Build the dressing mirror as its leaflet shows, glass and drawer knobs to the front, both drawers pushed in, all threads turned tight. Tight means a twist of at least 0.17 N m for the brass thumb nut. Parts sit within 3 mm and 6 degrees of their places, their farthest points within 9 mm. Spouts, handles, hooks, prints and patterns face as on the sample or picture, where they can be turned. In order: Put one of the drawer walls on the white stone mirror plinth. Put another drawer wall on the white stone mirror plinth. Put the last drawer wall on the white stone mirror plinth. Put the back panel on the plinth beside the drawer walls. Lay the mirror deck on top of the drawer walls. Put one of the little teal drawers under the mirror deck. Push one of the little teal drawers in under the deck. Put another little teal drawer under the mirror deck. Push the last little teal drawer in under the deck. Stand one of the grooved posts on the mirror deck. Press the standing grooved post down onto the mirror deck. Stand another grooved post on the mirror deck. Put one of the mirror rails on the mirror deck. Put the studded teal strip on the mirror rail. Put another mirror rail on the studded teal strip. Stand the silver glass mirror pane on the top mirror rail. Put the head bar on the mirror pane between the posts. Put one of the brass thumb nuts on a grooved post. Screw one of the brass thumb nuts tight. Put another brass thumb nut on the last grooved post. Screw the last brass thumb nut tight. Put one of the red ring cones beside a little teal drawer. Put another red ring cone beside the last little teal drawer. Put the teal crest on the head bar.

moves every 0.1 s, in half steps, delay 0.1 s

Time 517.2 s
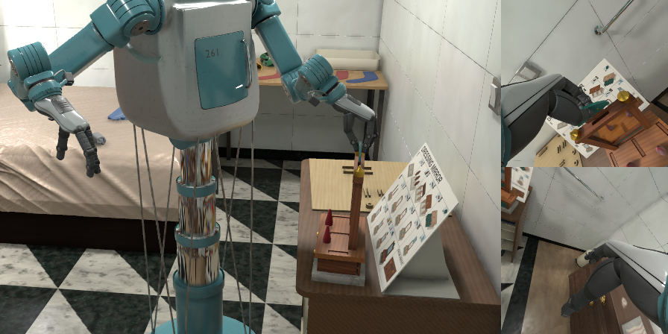C523 R412615519500600501577501436096t515488623i521606624m504606625e368595592 L573629585511599498403511519000t516461624i524447625m506447624e539607661

L498516502496502489500
L498518502496500491500
L500516502
L500514500
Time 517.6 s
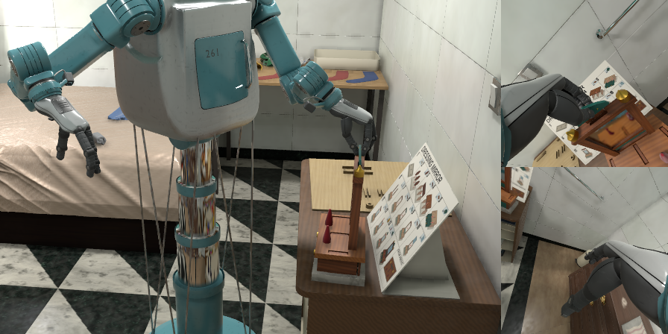C523 R412615519500600501577501436096t515488623i521606624m504606625e368595592 L573632585518598494404519519000t516461624i524447625m506447624e538610664

L500508500
hold
L500508500502500502500
hold
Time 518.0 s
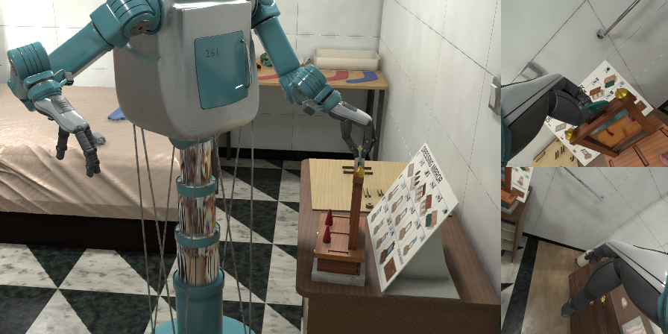C523 R412615519500600501577500436096t515488623i521606624m504606625e368595592 L573633585519598494404520519000t516461624i524447625m506447624e538610664

hold
L500502500
L500496500500500500500
L500492500
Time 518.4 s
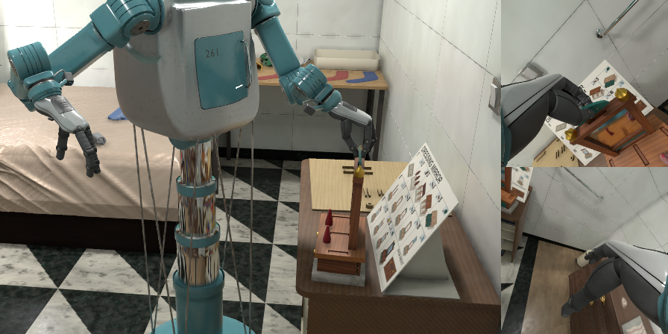C523 R412615519500600501577501436096t515488623i521606624m504606625e368595592 L573633585518598494404519519000t516461624i524447625m506447624e538610664

L500490500
L500492500
Lt505465481i494521490m499517490
hold
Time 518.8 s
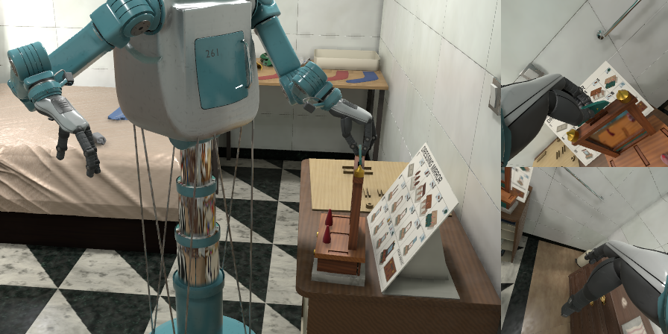C523 R412615519500600501577501436096t515488623i521606624m504606625e368595592 L573631585519598494404519519000t516461624i524447625m506447624e538610663

hold
hold
L500500500501500506500
L502502500500500510500
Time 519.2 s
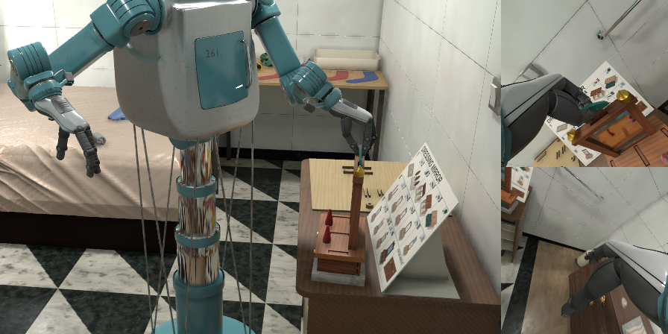C523 R412615519500600501577501436096t515488623i521606624m504606625e368595592 L573631585517598495404518519000t516461624i524447626m505447625e538610663

L504504499503500514500
L504506499503500516500
L503506497503500512500
L502510498501500506500
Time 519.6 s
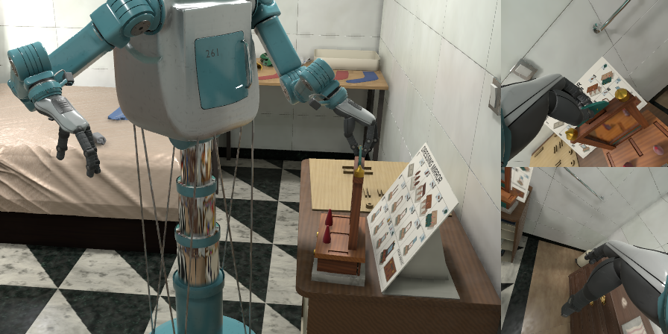C523 R412615519500600501577501436096t515488623i521606624m504606625e368595592 L573632585507600496402508520000t516461624i524447626m505447625e539608662

L500510500
L498510502500500502500
L500510502
L500510502
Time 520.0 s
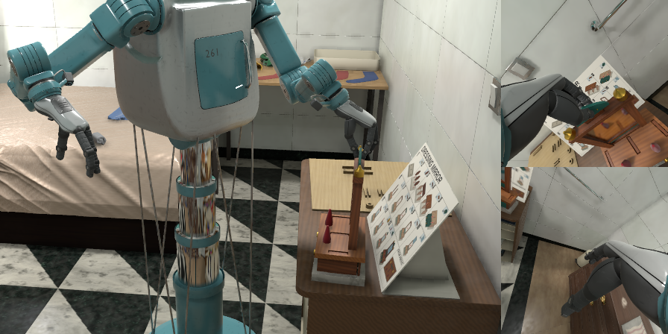C523 R412615519500600501577500436096t515488623i521606624m504606625e368595592 L573633585506600496402507520000t516461624i524447626m505447624e538608662

hold
Li494521488
hold
hold
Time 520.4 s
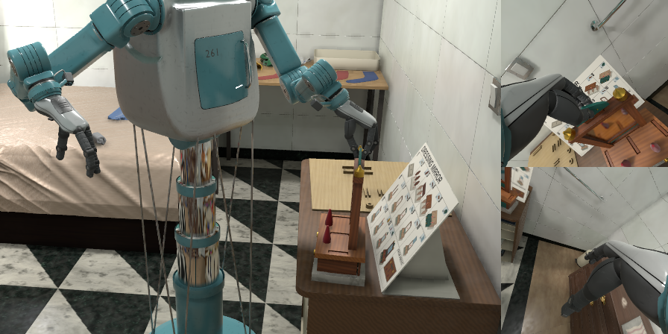C523 R412615519500600501577500436096t515488623i521606624m504606625e368595592 L573633585506600496402507520000t516461624i524447625m505447624e538608662

L500502502
L500496502
L500492500
L500490500
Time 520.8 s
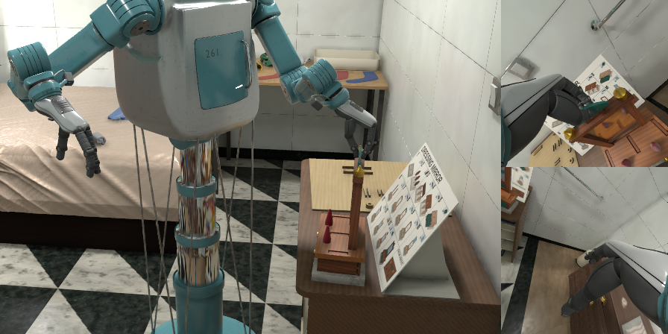C523 R412615519500600501577501436096t515488623i521606624m504606625e368595592 L573633585506600497402506520000t516461624i525448625m505447625e539608661

L500490498
hold
hold
hold
hold
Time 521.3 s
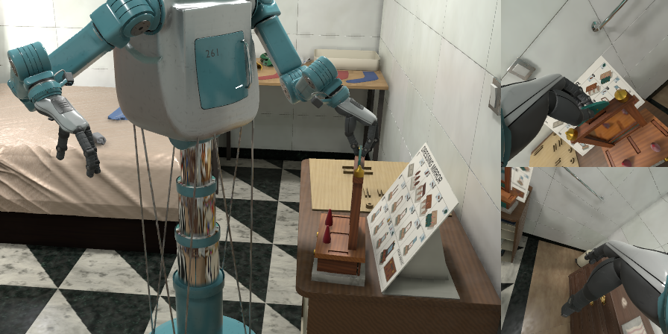C523 R412615519500600501577501436096t515488623i521606624m504606625e368595592 L573632585506600497402507520000t516461624i525448625m505447625e539608661

L500502500500498498500
L500504500499496496500
L500508500500496498500
L500510500
L500510502
